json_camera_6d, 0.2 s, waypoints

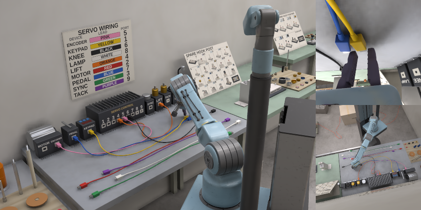R 158 48 2008, 20 69 69, -89 -16 42, 21. Base. Camera 1705, -3 -91 -41
{"arm": {"position": [0.158, 0.048, 2.008], "rotation": [-0.406, 0.704, -0.584, -0.891, -0.162, 0.424], "gripper": 0.021}, "base": [0.000, 0.000, 0.000]}

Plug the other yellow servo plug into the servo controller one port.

{"arm": {"position": [0.156, 0.057, 2.008], "rotation": [-0.398, 0.705, -0.588, -0.896, -0.159, 0.415], "gripper": 0.021}, "base": [0.000, 0.000, 0.000]}
